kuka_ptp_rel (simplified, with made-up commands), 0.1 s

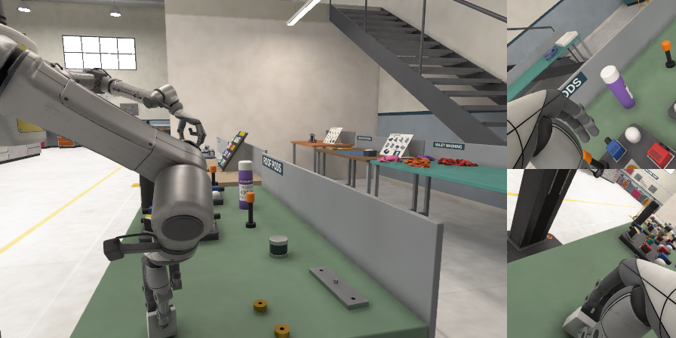R joints 31 85 -61 94 128 -62 -105, 422 -502 40, 0 0 -100, -18 98 0, 12, tips 16 33 134, 25 62 135, 6 61 135, -11 44 66. L joints 50 92 -62 124 66 -42 36, 586 390 259, 0 0 -100, -94 35 1, 45, tips 14 -20 134, 26 -81 136, 7 -82 136, -11 -43 71. Torso joints 766. Base. Camera 422 -1015 349, 30 94 -15, 95 -30 -1

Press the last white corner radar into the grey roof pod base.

R: PTP_REL {A1 0.16, A2 0.56, A3 0.16, A4 0.98, A5 0.03, A6 0.10, A7 0.66}
R: GRIP(0.3)
R: SET_thumb({thumb_x 0.0, thumb_y 2.0, thumb_z 0.0})
R: SET_index({index_x 0.0, index_y -1.0, index_z 0.0})
R: SET_middle({middle_x -0.1, middle_y -1.0, middle_z 0.0})
R: SET_ring({ring_x 0.0, ring_y 1.0, ring_z -1.2})
